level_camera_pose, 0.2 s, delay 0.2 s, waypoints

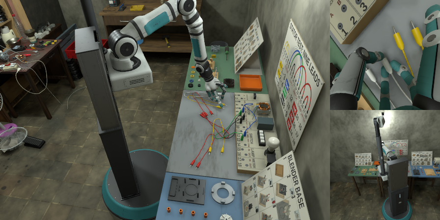R 282 997 1240, 45 88 -15, -84 47 28, 21, tips 0 -17 145, 102 -33 138, 12 15 145, -12 15 145, -102 -33 138. Base. Camera 1017, -5 66 75, 100 7 0
R570749560545588485416547528021t500500500i500500500m500500500r500500500l500500500 B500500500

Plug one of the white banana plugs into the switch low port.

R571749560544589486416546528022t500501500m499500500r500501501l499500500
